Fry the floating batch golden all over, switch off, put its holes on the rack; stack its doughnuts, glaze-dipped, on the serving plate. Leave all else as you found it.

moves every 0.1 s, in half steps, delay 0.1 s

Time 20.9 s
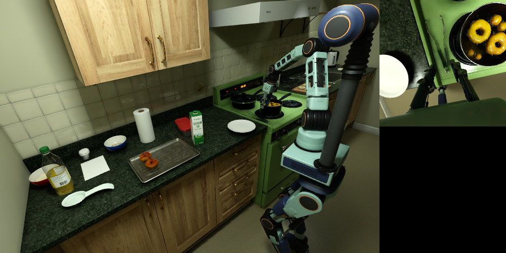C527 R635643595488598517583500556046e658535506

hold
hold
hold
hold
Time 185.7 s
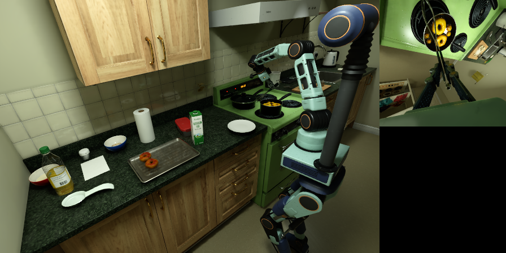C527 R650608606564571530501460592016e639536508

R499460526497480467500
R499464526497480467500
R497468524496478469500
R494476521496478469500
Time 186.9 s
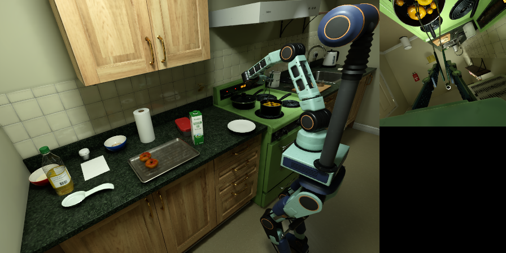C527 R648602615578527557445484582022e631538509

R504510499500500500506
hold
hold
hold
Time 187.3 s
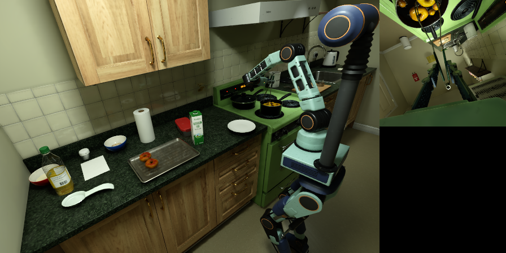C527 R649604615578527557445484582029e631538509

hold
R520502502
R540506506500502500500
R551516509
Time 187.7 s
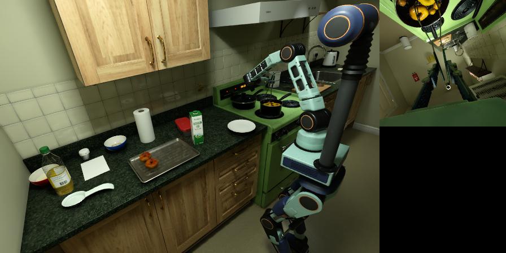C527 R653604616578527557446484582029e632538510

R545526509498502500500
R525536509
R507544506502502500500e503518525
R506538491509500506500
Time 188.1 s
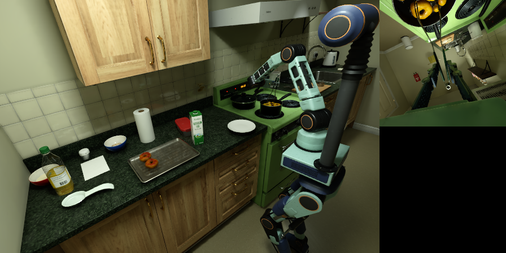C527 R659612617579527556447484583029e633541514

R515528477518500512500
R521522466523500515500
R524524464523500517500
R524526464523500517500
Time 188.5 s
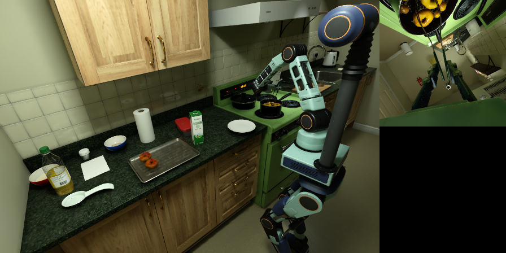C527 R663618611576526560449466579029e635539511

R521528466525500517500
R516524473519502514500
R512518480514502509500
R508510491
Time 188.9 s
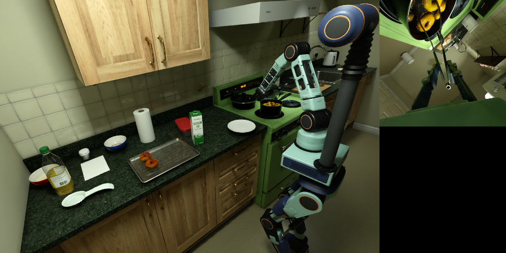C527 R667623605573524564453449572029e636537509

hold
hold
R500498500500500502500
hold
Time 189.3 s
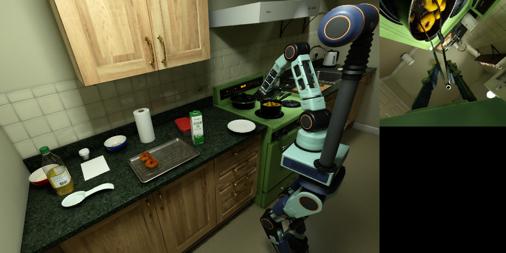C527 R667623605573524564454448572029e637537509

R500500498500500500490
R500500500500500500490
R500500500500500500490
R500500500500500500494
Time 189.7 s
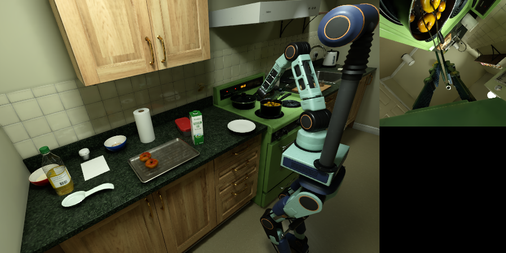C527 R668623605573524564454448572019e637537509

hold
hold
hold
hold
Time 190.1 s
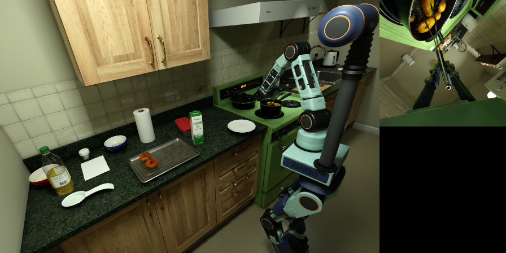C527 R667623605573525564454448572017e637537509

R500494500500500498496
R500476500500500498508
R500454500
R500434500
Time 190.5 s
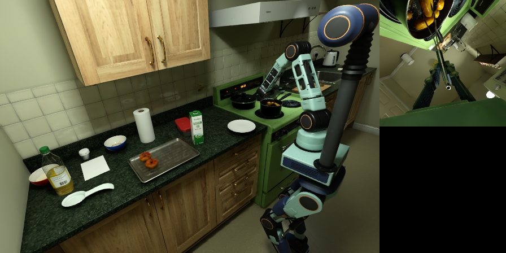C527 R667618605573524564453449572017e637535506

R497428505498502500500
R484440519486500491500
R470456535475500483500
R464468546472500478500
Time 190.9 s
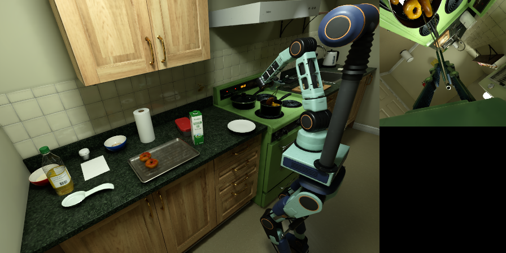C527 R664605609575526561451460577018e637533502

R462478547470498477500
R462480547470498477500
R462484547470498479500e484532548
R461492549470498477500
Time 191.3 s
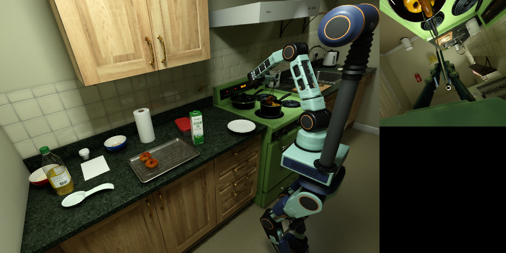C527 R656601619579527555447487584017e633539511

R463498550470498477500
R459504549470498477500
R460508547470498477500
R462514547470498477500
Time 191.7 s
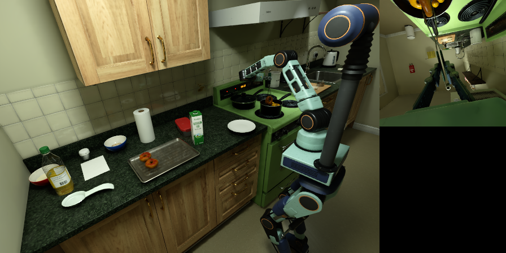C527 R647602630584526548447516583017e626551523

R461518549470498477500
R462524547470498479500
R464532544472498480500
R477546530481498484500
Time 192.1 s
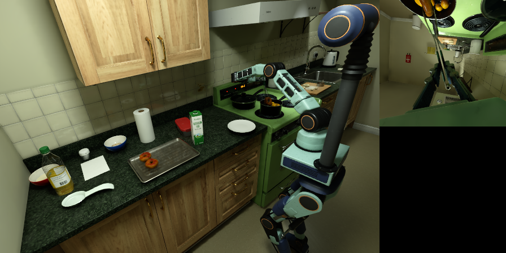C527 R639608640587524542451543576018e617569534

R488558516489498492500
R495556505
R500544500
R500524498
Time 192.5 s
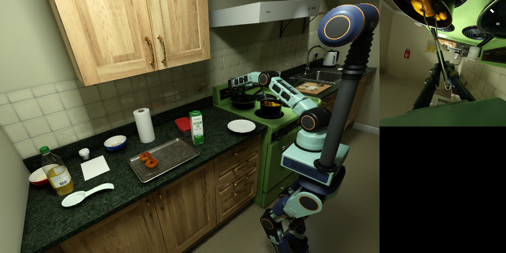C527 R637619642588522542453548574018e615578537

R500506500500500500511
hold
hold
hold
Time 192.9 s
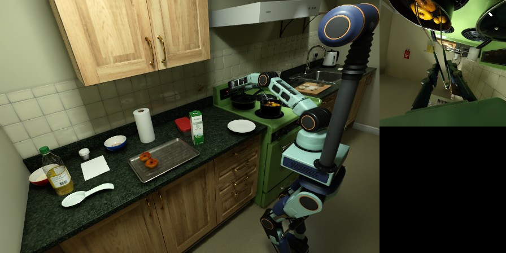C527 R637620642588522542453548574029e615578538

R500500500500500500497
hold
R500500500500500500496
hold
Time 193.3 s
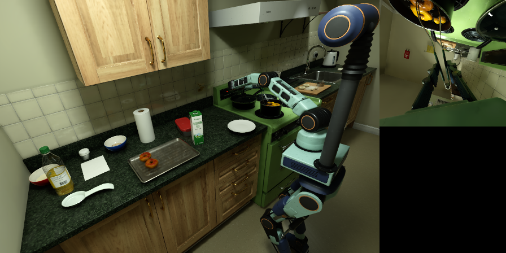C527 R637620642588522542453548574026e615578538

hold
hold
hold
hold
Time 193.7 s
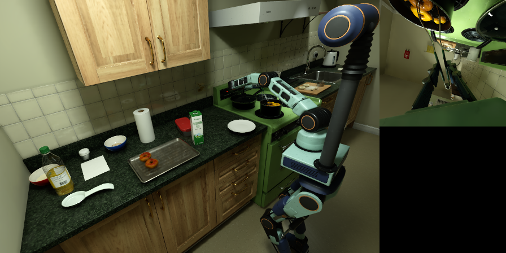C527 R637620642588522542453548574026e615578538

R500496500
R494482507
R491464512e503508505
R499452506505498503500
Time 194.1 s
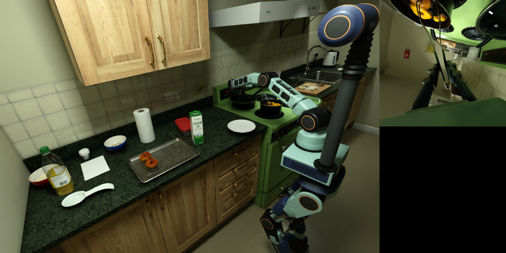C527 R636616643588522542452548573026e615579538

R516446493511498506500
R537450469516496512500
R556460448519494514500
R568472437523494517500
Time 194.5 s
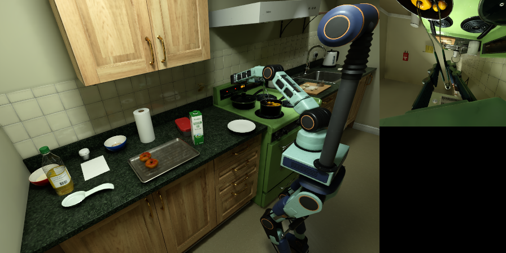C527 R644606637585524548447536577026e622560530

R564484438523496517500
R551496449516498513500
R538500465510498510500
R518500483505500505500
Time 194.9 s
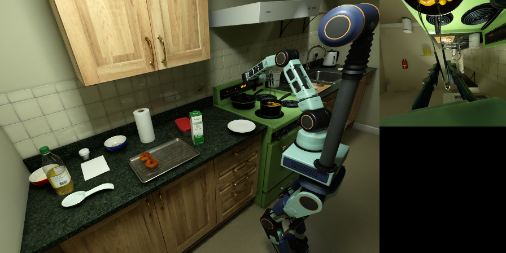C527 R655604626580525554441519578026e631544518

hold
hold
hold
R500500498
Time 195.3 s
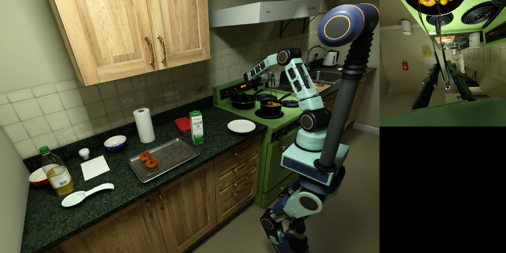C527 R656604626580526554441518579026e631544517

hold
hold
hold
hold
